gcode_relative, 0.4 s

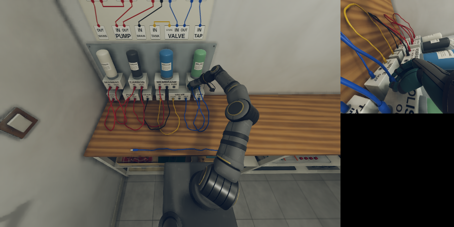R 657 -1 1004, 43 -1 -90, 4 100 0, 10, tips 13 28 104, 20 52 106, 5 51 106. Base. Head 0 52. Camera 15 158 1538, 61 0 -79, 0 -100 0

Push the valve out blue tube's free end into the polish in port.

G91 G1 X-20.2 Y-1.1 Z-5.1 A-0.1 B-4.0 C1.7 S17.6
M100 (thumb) 0.3 -4.5 0.4
M100 (index) 0.0 4.3 0.1
M100 (middle) 0.0 5.2 0.2
